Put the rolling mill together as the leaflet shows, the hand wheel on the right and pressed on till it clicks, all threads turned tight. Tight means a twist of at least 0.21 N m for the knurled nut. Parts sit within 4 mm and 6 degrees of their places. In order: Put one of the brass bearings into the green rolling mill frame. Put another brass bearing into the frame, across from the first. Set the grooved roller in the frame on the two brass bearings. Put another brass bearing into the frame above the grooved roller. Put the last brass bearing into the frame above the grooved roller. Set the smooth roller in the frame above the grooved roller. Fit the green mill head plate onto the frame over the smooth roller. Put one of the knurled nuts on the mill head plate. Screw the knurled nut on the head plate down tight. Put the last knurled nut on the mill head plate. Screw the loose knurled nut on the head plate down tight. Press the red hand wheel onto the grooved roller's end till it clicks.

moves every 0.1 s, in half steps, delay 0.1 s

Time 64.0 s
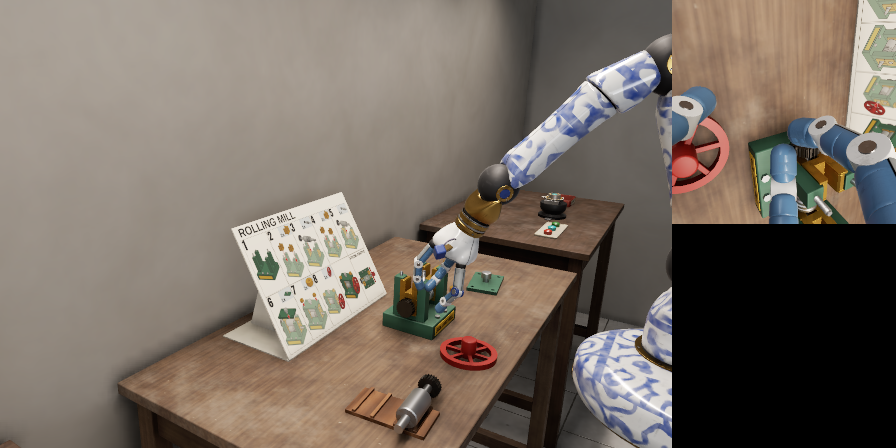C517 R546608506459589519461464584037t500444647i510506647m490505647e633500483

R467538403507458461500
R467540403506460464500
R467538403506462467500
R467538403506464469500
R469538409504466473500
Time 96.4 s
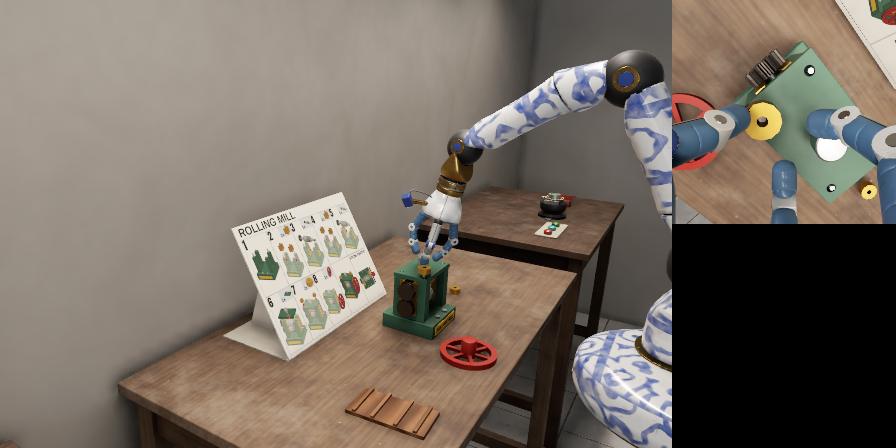C517 R552602544477597507523499597039t500469647i522513646m477513646e626505496

R491502486499500467500t500504500i501500500m500499500
R494504487498500473500t500505499i498498499m502499499
R494504489499500480500t500508498i494496497m506496497
R498502494t500503500i502502501m497502501
Rt500502500i499500500m501499500
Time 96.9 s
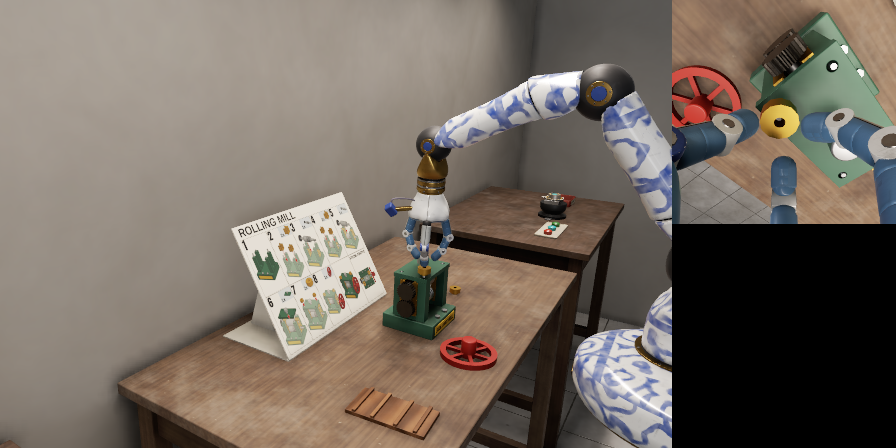C517 R551603541500600506523495597027t500474645i517510644m483510644e616511497

Rt500499501i506504502m494503502
Rt500499501
Ri503502501m497502501
hold
R500500500
hold
R499502498
hold
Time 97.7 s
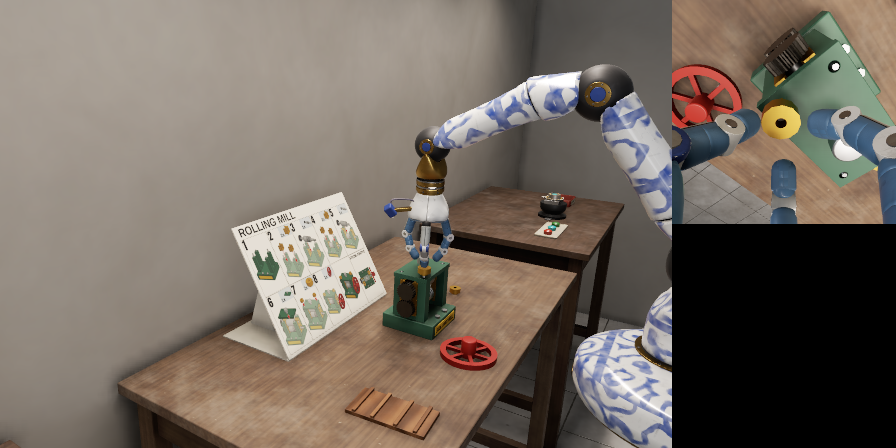C517 R551603541500600506523494597036t500474647i522513647m478513646e615511497

R500500500
hold
R501502502t500503499i498498499m502499499
R500508500t500506498i493496497m507496497
R500510500497492500500t500502499i498498499m502499499
R500506500499476498500t500505499i494497498m506497498
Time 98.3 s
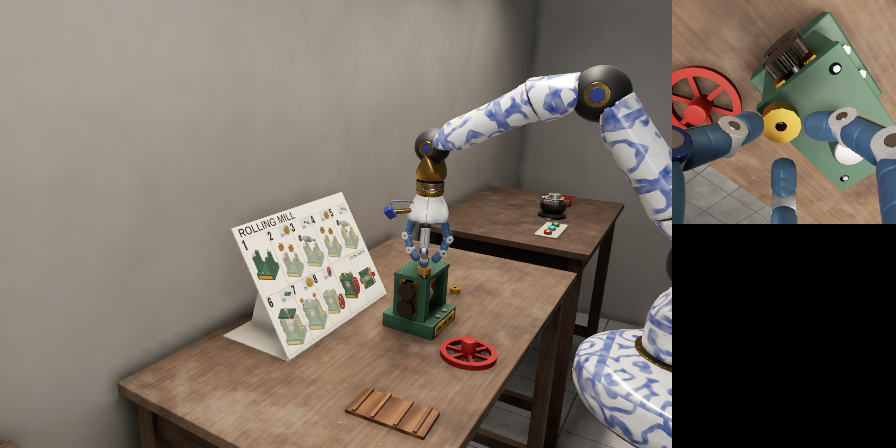C517 R551604541500600505523495597028t500478646i519511645m481511645e615512497

R500502500500446497500t500498501i503502502m497502502
R500498500499412496500
R500498500499392496500
R501500502499384496500
R500500500499382496500
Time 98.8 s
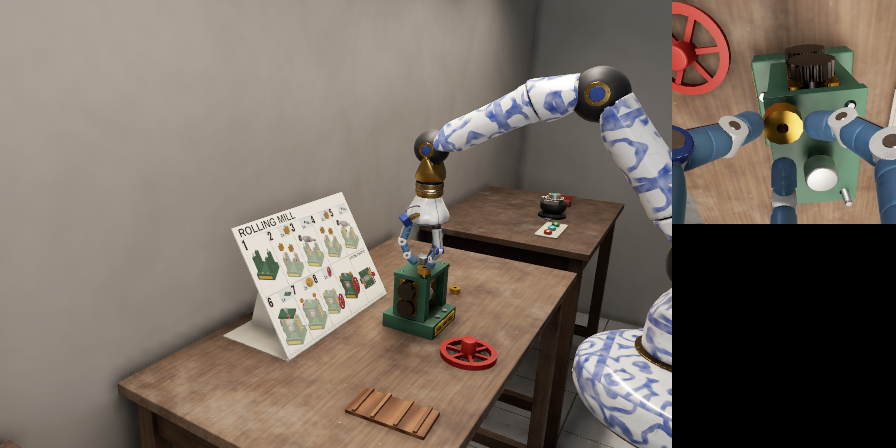C517 R551604541500600505455496589032t500476646i521512647m479512646e616512500

R500500500499382496500
R500500500499382496500
R500500500501382494500
R500500500501382494500e514506527
R500498500499382496500
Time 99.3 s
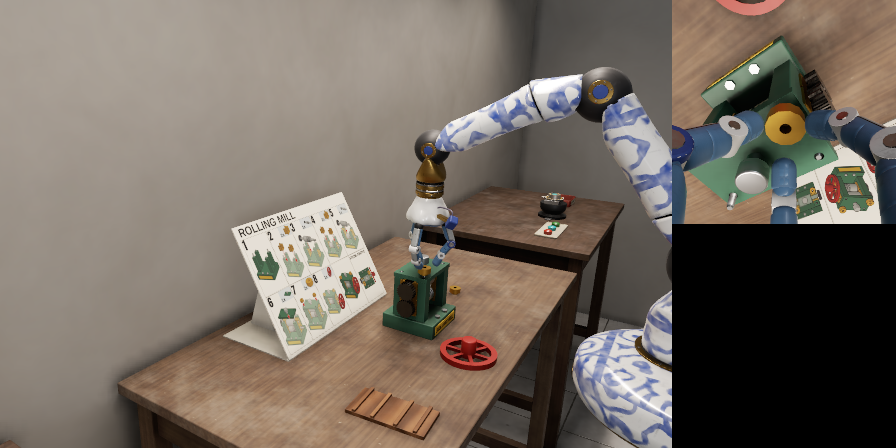C517 R551605541500600505400500501032t500476646i521512647m479512647e619513505

R501500502499382496500
R500500500501382494500
R500500500501382494500
R500500500499384496500
R500500500499384496500
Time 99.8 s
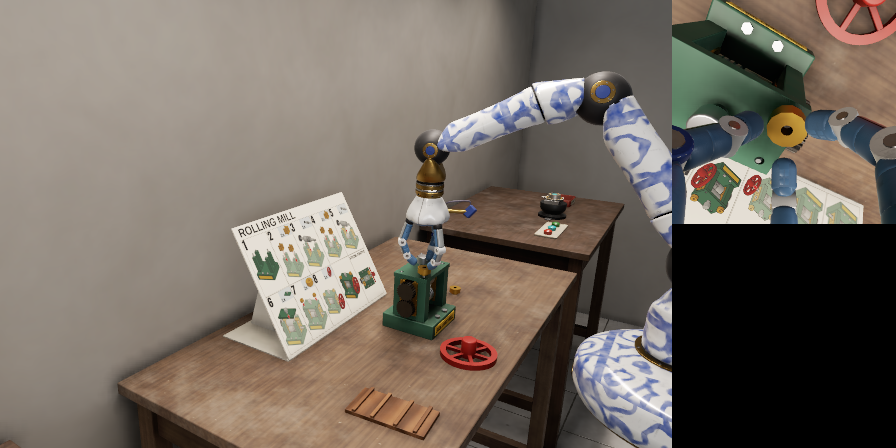C517 R551605541500600505453504412032t500476646i521512647m479512647e623514512

R500498500501382494500
R502506499501382494500
R500518500499382496500
R500524500499382496500
R500522500499382496500e509526536
